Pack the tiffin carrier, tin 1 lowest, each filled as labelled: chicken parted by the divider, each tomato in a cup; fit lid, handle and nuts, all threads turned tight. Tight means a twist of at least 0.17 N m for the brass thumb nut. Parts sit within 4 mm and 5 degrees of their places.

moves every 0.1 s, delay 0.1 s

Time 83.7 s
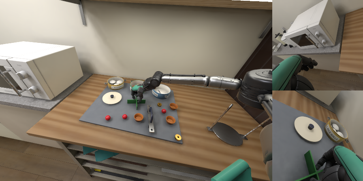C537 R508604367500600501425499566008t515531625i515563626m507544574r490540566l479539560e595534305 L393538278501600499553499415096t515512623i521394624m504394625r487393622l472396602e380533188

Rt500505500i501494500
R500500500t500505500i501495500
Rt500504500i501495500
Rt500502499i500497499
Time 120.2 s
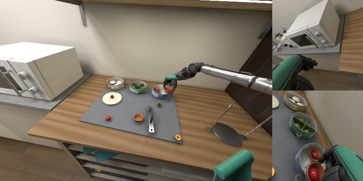C537 R563591387499600500455500589027t515518624i515576626m506545567r490541559l479540554e609532292 L392538278501600499553499415096t515512623i521394624m504394625r487393622l472396602e380533188

R504502528501521499500
R502502516501512499500
hold
hold
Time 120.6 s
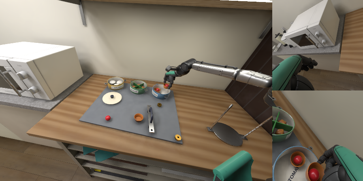C537 R564592397499600500478499598027t515518624i515576626m506545567r490541559l479540554e605530297 L393538278501600499553499415096t515512623i521394624m504394625r487393622l472396602e380533188

R500500500
R500499500500501500500
hold
hold
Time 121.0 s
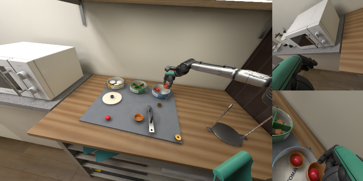C537 R564592397500600501480499598027t515518624i515576626m506545567r490541559l479540554e604530297 L393538278501600499553499415096t515512623i521394624m504394625r487393622l472396602e380533188

R500510500
R500520500
R500528500500499499500
R500528501
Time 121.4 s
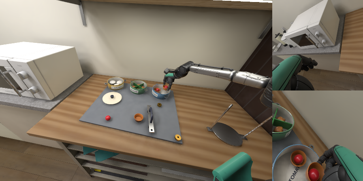C537 R564598397500600501480499598027t515518624i515576626m506545567r490541559l479540554e604532298 L393538278501600499553499415096t515512623i521394624m504394625r487393622l472396602e380533188

R500523501
R500516500
R499508500
hold
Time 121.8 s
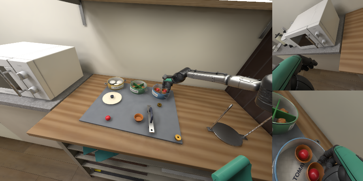C537 R564605397501600501479499598027t515518624i515576626m506545567r490541559l479540554e602533299 L393538278501600499553499415096t515512623i521394624m504394625r487393622l472396602e380533188

R500500500
hold
hold
Rt500503500i500497500
Rt500499500i500499500
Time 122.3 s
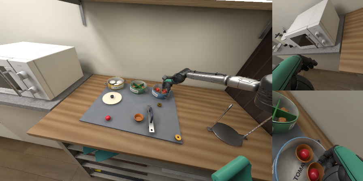C537 R564606397501600501479499598027t515518624i515576626m506545567r490541559l479540554e602534299 L392538278501600499553499415096t515512623i521394624m504394625r487393622l472396602e380533188

Ri500501500
Rt500498500i500502500
Rt500498500i500503500
Rt500497500i500503500
Ri500503500m500500502r500500502l500500501
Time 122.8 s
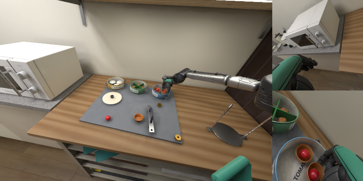C537 R564606397501600501479499598032t515515624i515579626m506545567r490541559l479540554e602534299 L392538278501600499553499415096t515512623i521394624m504394625r487393622l472396602e380533188

Rm500499505l500500502
Rm500499505
Rm500499505r500500502l500500502
hold
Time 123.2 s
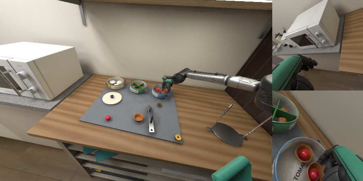C537 R564606397501600501479499598033t515514624i515581626m506543572r490541562l478540556e602534299 L393538278501600499553499415096t515512623i521394624m504394625r487393622l472396602e380533188

Rr500500502l500500502
Rr500500502
Rm500501500
Rr500499501l501499501
R500498500r500499501
R500490500
R498479498
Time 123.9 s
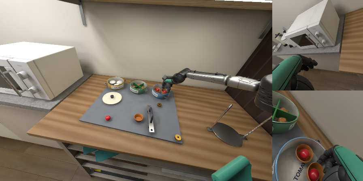C537 R564605397501600501479499598034t515513624i515581626m506544573r490540565l479539559e603533299 L393538278501600499553499415096t515512623i521394624m504394625r487393622l472396602e380533188

R489469492
R477466484l500500501
R462476474500499500500m500500501r500500501
R450491466499498500500
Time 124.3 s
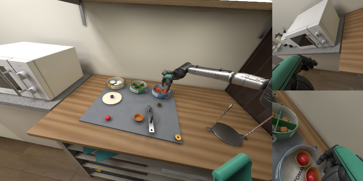C537 R559595395500600501479499598034t515513624i515581626m506544573r491540565l479539559e604532297 L392538278501600499553499415096t515512623i521394624m504394625r487393622l472396602e380533188

R444500461499498500500e497495503
R442501460499498500500e493492506
R443500460500498500500
R443500461500498500500
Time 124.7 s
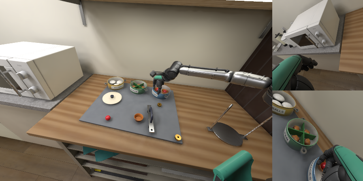C537 R535592378500600501477499597034t515513624i515581626m506544574r491540566l479539560e603528298 L393538278501600499553499415096t515512623i521394624m504394625r487393622l472396602e380533188

R443501461499498500500
R442501461499498501500e475492518
R443501461499498501500e470490519
R443500461500497500500e467489519
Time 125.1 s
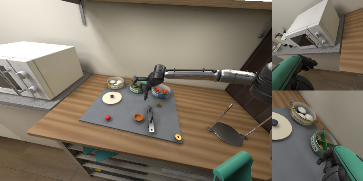C537 R515593365500600501474499597034t515513624i515581626m506544574r491540566l479539560e597527303 L393537278501600499553499415096t515512623i521394624m504394625r487393622l472396602e380533189

R443500461e461490520
R443500461500498500500e457492519
R443501461499498500500e453493517
R444501462500498501500e450495514 Le500500500
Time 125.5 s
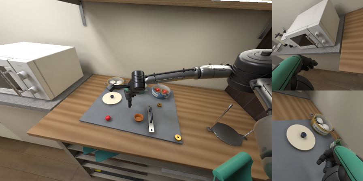C537 R489593347500600501471499596034t515513624i515581626m506544574r491540566l479539560e576523313 L392538278501600499553499415096t515512623i521394624m504394625r487393622l472396602e380532188

R450504465500498501500e451498511
R459510470e457503508
R473512482
R488516492
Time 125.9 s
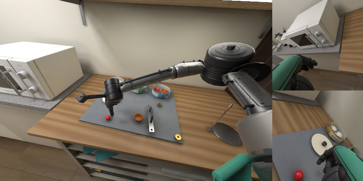C537 R470595334499600501469499595034t515513624i515581626m506544574r491540566l479539560e559523316 L393538278501600499553499415096t515512623i521394624m504394625r487393622l472396602e380533188

R498512498
hold
hold
hold
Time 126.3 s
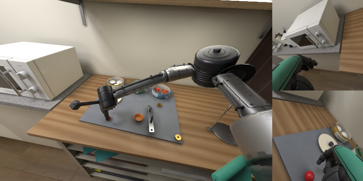C537 R468599333499600500469499595034t515513624i515581626m506544574r491540566l479539560e558524316 L393538278501600499553499415096t515512623i521394624m504394625r487393622l472396602e380533188

hold
R500508499500499499500t500505500i500495500
R501515499
R501518499500499500500t500505500i500494500
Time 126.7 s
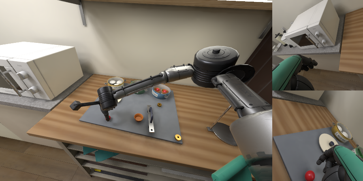C537 R468601333500600500468500595031t515515624i515578626m506544574r491540566l479539560e558525316 L393538278501600499553499415096t515512623i521394624m504394625r487393622l472396602e380533189

R500513499t500504500i500495500
R500508499t500502500i500495499
Rt500505499i500493498m500500497r499500497l500500498
Rt500499500i500499500m500499500r499500500l501500500
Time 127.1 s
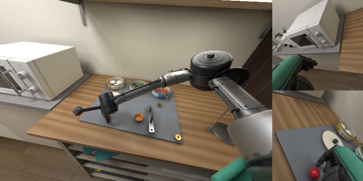C537 R468606333499600500468499595023t515520624i515572625m506544574r491540566l479539560e557528317 L393538278501600499553499415096t515512623i521394624m504394625r487393622l472396602e380533188

R500499500t500501500m500500501r500500501l500500501
Ri500503501l500500501
Rt500505500i500495500
Rt500510500i500489500
Rt500512500i501487500
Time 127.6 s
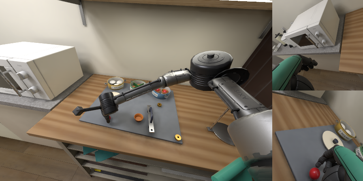C537 R468606333499600501468499595016t515525624i515568626m506544574r490540566l479539560e557528317 L393538278501600499553499415096t515512623i521394624m504394625r487393622l472396602e380533188

Rt500510500i500494500
Rt500501499i500496498
Rt501502499i501494498m500500497r500500498l500500498
Rr500500497
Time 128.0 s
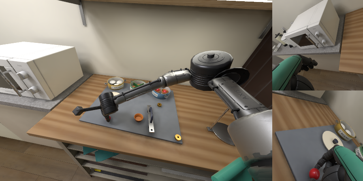C537 R468606333499600501468499595013t515526625i515564625m506544574r490540566l479539559e557528317 L393538278501600499553499415096t515512623i521394624m504394625r487393622l472396602e380533189

Rt501505499i501496499m500500497l501500497
Ri500497499m500500497r500500497
hold
Rm500500497r500501498l500501498
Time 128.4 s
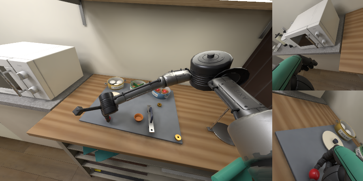C537 R468606333499600501468499595012t515526625i515564625m506544570r490540563l479539557e557528317 L393538278501600499553499415096t515512623i521394624m504394625r487393622l472396602e380533189

R500498500
R502490500
R508481500500498500500e511487497
R526480502500491500500
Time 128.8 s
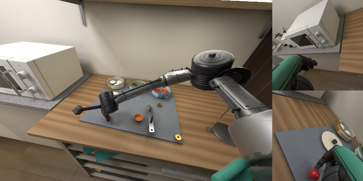C537 R469604333499600501468499595012t515527625i515564625m507544568r491541561l479540555e558528317 L393538278501600499553499415096t515512623i521394624m504394625r487393622l472396602e380533188

R545485503500483499500
R562492503500477499500
R567495503500475500500
R564497502499477500500e579509460
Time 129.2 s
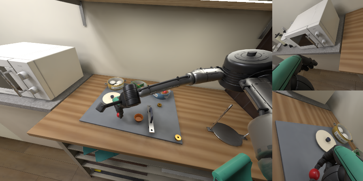C537 R491599334500600502442499582012t515527625i515564625m507544568r491541561l479540555e587526309 L392538278501600499553499415096t515512623i521394624m504394625r487393622l472396602e380533188

R555498502500479500500e564514458
R541498501500484500500e547517464
R529499502500489500500
R515500501
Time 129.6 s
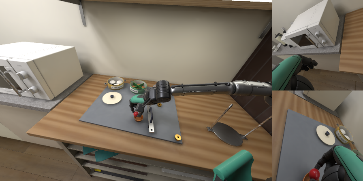C537 R508598335500600502426498568012t515527625i515564625m507544568r491541561l479540555e605530297 L393538278501600499553499415096t515512623i521394624m504394625r487393622l472396602e380533189

hold
hold
hold
R500507500
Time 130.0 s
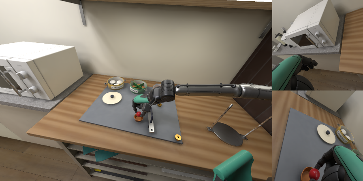C537 R511598335500600502424499566012t515527625i515564625m507544568r491541561l479540555e608532293 L393538278501600499553499415096t515512623i521394624m504394625r487393622l472396602e380533188

R501514501499499499500
R501516501
R500512500500500500500
R500507500
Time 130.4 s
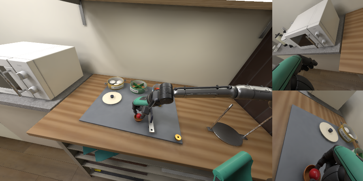C537 R511603336501600501424500565012t515527624i515564625m507544568r491541561l479540555e607532294 L393538278501600499553499415096t515512623i521394624m504394625r487393622l472396602e380533188

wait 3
Rt500502499i500498499
Rt500501500i500499500
Rt500499500i500501500
Ri500502500
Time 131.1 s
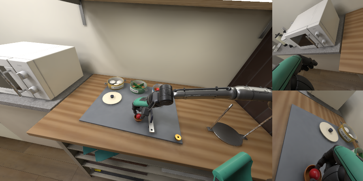C537 R511603336500600502424499565012t515527624i515563625m507544568r491541561l479540555e607533295 L393538278501600499553499415096t515512623i521394624m504394625r487393622l472396602e380533189

Rt500497500i500503500
hold
R501501500
R501496500t500496501i499503501
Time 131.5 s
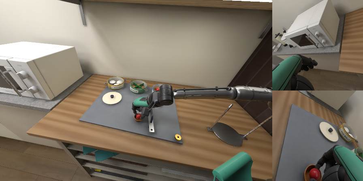C537 R511603336500600502424499565012t515527624i516564624m506544568r491541561l479540555e607533294 L393538278501600499553499415096t515512623i521394624m504394625r487393622l472396602e380533189

R501491499i499504501
R500492499t500496501
Rt500501500i500502500m500500502r500500501l500500501
Ri500501500r500500502l500500502
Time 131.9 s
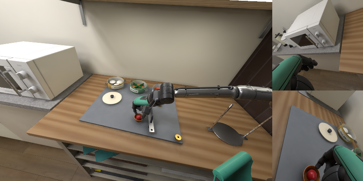C537 R511601335500600501424499565017t515524625i515567625m506544568r491541561l479540555e608532294 L393538278501600499553499415096t515512623i521394624m504394625r487393622l472396602e380533188

Rm500500502
Rm500500502r499500502l500500502
Rt500495500i500505500m500500502r499500502l500500502
Rt500489500i500511500m500500502
Rt500485500i500515500m500500502r500500502
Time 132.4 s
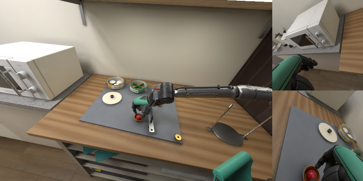C537 R511601335500600501424500565019t515523625i515571625m507544571r490541564l478540558e608532294 L393538278501600499553499415096t515512623i521394624m504394625r487393622l472396602e380533189

Rm500500502l500499501
Rm500500502r500499501
hold
hold
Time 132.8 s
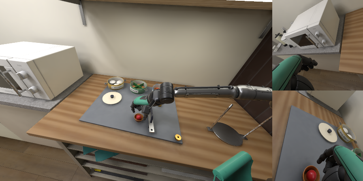C537 R511601335500600501424500565039t515510625i515584625m507544574r490540566l478539559e608532294 L393538278501600499553499415096t515512623i521394624m504394625r487393622l472396602e380533189

Rl501500500
R501503500
R501509500
R502513500
R501513499
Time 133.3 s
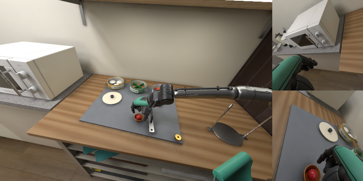C537 R511603335501600501424500565040t515509625i515584625m507544574r490540566l479539559e608533294 L393538278501600499553499415096t515512623i521394624m504394625r487393622l472396602e380533189

R500509500
hold
R500501500
hold
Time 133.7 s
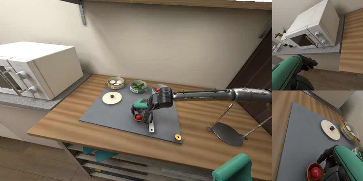C537 R511606335501600501424500565040t515509625i515584625m507544574r490540566l479539559e607534295 L393538278501600499553499415096t515512623i521394624m504394625r487393622l472396602e380533189

hold
Rt500505500i500495500
Rt500510500i500489500
Rt500511500i500488500
Rt500510500i500495500
Rt500499500
